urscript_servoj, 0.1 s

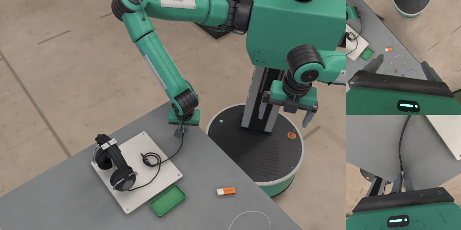R joints -55 129 31 119 -76 63 41, 444 -327 35, -20 -5 -98, 19 -98 1, 10. L joints 114 14 -88 84 -68 100 -108, 562 -15 344, 0 0 -100, 0 100 0, 110. Torso joints 582. Camera 1222 -159 1112, -60 -16 -78, -26 97 0
servoj([-0.9648, 2.2591, 0.5490, 2.0846, -1.3186, 1.0983, 0.7076]) # right
rq_move(231) # right
servoj([1.9855, 0.2402, -1.5281, 1.4580, -1.1833, 1.7498, -1.8790]) # left
rq_move(0) # left
set_torso([0.582])

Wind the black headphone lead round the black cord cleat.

servoj([-0.8896, 2.1334, 0.4649, 2.0956, -1.4163, 1.1763, 0.2651]) # right
rq_move(255) # right
servoj([1.9854, 0.2394, -1.5285, 1.4571, -1.1837, 1.7500, -1.8791]) # left
